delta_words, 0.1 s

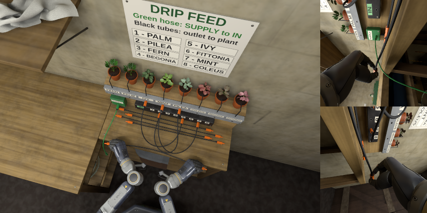R 218 1171 134, 87 50 -1, 27 -46 84, 1, tips 15 35 124, 17 57 125, 7 45 63, -10 42 56, -22 42 51. L -255 1170 255, -79 49 36, -10 47 -88, 1, tips 15 -36 124, 16 -58 125, 7 -45 63, -10 -42 56, -22 -41 51. Base. Camera 1985, 1 93 38, 100 -1 0

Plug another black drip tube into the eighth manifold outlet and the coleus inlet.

R right 0 tipaway 0 close 1t503515495i502485494m500500500r500500500l501499500 L tipaway 0 close 1t502485495i502514495m500500500r500498499l500499500 B500500500
